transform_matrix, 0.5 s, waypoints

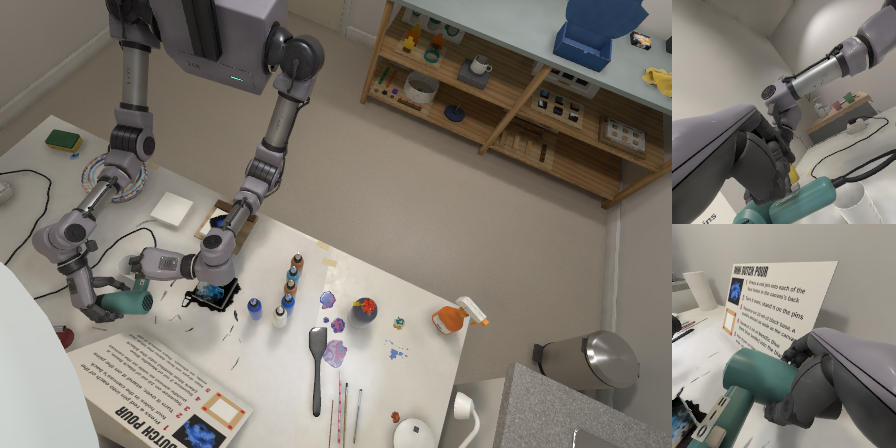R 674 -58 883, -13 60 -79, 98 21 0, 54, tips 15 11 124, 24 82 126, 5 79 126, -13 76 121, -34 74 110. L 575 -33 952, 15 -72 -68, -19 65 -73, 0, tips 21 -44 80, 20 -47 125, 5 -44 74, -11 -40 66, -27 -38 60. Base. Camera 806 431 1914, -47 0 -88, -26 95 14
right matrix: -0.170 0.977 -0.131 0.674 0.770 0.214 0.601 -0.058 0.615 0.001 -0.789 0.883; gripper: 0.054; thumb: 0.015 0.011 0.124; index: 0.024 0.082 0.126; middle: 0.005 0.079 0.126; ring: -0.013 0.076 0.121; little: -0.034 0.074 0.110
left matrix: -0.970 -0.188 0.153 0.575 -0.240 0.654 -0.717 -0.033 0.035 -0.732 -0.680 0.952; gripper: 0.000; thumb: 0.021 -0.044 0.080; index: 0.020 -0.047 0.125; middle: 0.005 -0.044 0.074; ring: -0.011 -0.040 0.066; little: -0.027 -0.038 0.060
base: 0.000 0.000 0.000

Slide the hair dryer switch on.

right matrix: -0.168 0.977 -0.133 0.674 0.770 0.214 0.602 -0.059 0.616 -0.001 -0.788 0.884; gripper: 0.039; thumb: 0.019 0.047 0.116; index: 0.023 0.063 0.123; middle: 0.005 0.066 0.123; ring: -0.013 0.072 0.121
left matrix: -0.970 -0.188 0.153 0.577 -0.240 0.654 -0.717 -0.038 0.034 -0.732 -0.680 0.940; index: 0.021 -0.048 0.125
